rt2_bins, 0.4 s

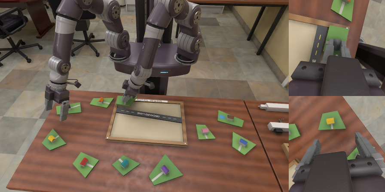R 455 -414 119, 41 -23 -88, -49 -87 0, 94. L 295 -126 71, -10 -42 -90, -99 0 11, 20. Base. Camera 897 24 725, -69 -6 -73, -8 100 -1

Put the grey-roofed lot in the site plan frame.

0 128 128 128 128 128 128 0 128 126 119 128 128 128 255 128 128 128
